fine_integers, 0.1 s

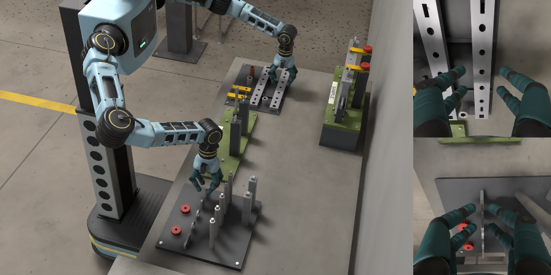R 435 -303 68, 0 -14 -99, 100 0 0, 18, tips 19 -17 131, 19 17 131, -19 17 131, -19 -17 131. L 552 392 51, 0 1 -100, 100 0 0, 50, tips 19 33 131, 19 -33 131, -19 -33 131, -19 33 131. Base. Camera 779 -1359 1319, -23 70 -68, 95 31 0
43533,-30336,6844,21536,21445,-1515,1774,1858,-1695,13122,1857,1698,13119,-1857,1694,13121,-1857,-1694,13119,55219,39181,5083,-22140,-22196,-109,4972,1857,3325,13086,1857,-3266,13092,-1857,-3265,13093,-1857,3267,13093,0,0,0

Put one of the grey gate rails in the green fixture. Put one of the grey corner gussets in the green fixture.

43517,-30369,6459,21530,21441,-1488,1797,1858,-1714,13128,1857,1771,13146,-1857,1767,13147,-1857,-1768,13146,55230,39181,5077,-22139,-22197,-105,4988,1857,3347,13088,1857,-3266,13099,-1857,-3265,13100,-1857,3266,13100,-13,20,1
